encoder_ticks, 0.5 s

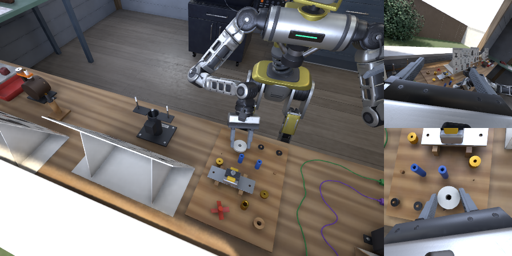R joints 27 35 -43 123 -154 89 41, 442 -136 39, 52 12 -85, 22 -97 0, 52. L joints 26 26 19 138 -101 80 0, 404 177 364, 66 -75 -7, -74 -66 10, 110. Torso joints 399. Base. Camera 952 -175 716, -61 -19 -77, -30 95 0
2355,2448,1564,3452,298,3059,2509,52,2349,2342,2269,3615,904,2959,2051,110,399,0,0,2048

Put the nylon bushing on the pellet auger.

2396,2445,1574,3475,328,3114,2527,42,2350,2342,2269,3615,904,2959,2052,110,398,0,0,2048
